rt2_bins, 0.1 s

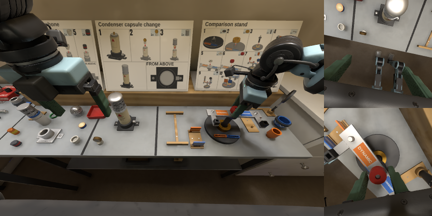R 496 -281 144, 1 0 -100, 91 -41 1, 44. L 383 199 261, 0 0 -100, 0 -100 0, 110. Base. Head 1 49. Camera 217 1 465, 66 1 -75, 2 -100 0

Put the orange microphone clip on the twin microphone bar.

0 128 127 134 128 128 128 153 128 128 128 128 128 128 0 128 128 128 128 128
